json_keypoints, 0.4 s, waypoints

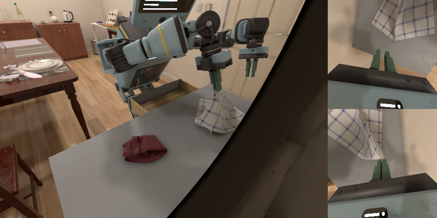R 685 -128 1001, 35 12 -93, 94 -3 35, 2. L 681 170 972, 28 -18 -94, -96 -8 -27, 13. Base. Camera 930 -599 1253, -61 54 -58, 65 76 2
{"right": {"points": [643.6, -142.4, 1113.1, 675.1, -127.7, 997.7, 695.5, -128.4, 1005.2]}, "left": {"points": [647.2, 191.3, 1085.3, 665.0, 168.2, 967.7, 696.7, 170.8, 976.7]}, "base": [0.0, 0.0, 0.000]}

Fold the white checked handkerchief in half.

{"right": {"points": [643.7, -142.3, 1113.0, 676.0, -127.6, 997.9, 694.8, -128.3, 1004.9]}, "left": {"points": [659.2, 168.6, 1007.3, 649.4, 126.6, 892.6, 698.9, 133.2, 896.8]}}
